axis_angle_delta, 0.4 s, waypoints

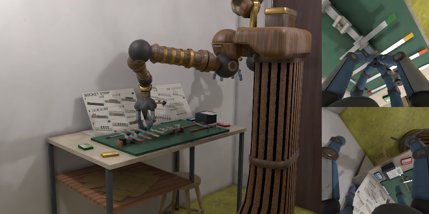R 450 -678 318, 0 0 -100, 0 100 0, 195, tips 0 -110 179, 109 0 179, 0 109 179, -109 0 179. L 564 261 97, 0 0 -100, -98 19 0, 20, tips 0 20 178, 20 0 178, 0 -20 178, -20 0 177. Base. Camera -612 1918 573, 53 -83 -17, -84 -54 0

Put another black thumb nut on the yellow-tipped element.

right position: 0.0 0.0 0.0; rotation: -0.72 -0.69 0.00 0.1
left position: 0.0 0.0 -0.8; rotation: 0.74 0.25 -0.62 0.3; gripper: 0.5; thumb: 0.0 -1.1 -0.6; index: -1.5 0.0 -0.8; middle: 0.0 1.6 -0.9; ring: 1.4 0.0 -0.8
base: 0.0 0.0 0.0
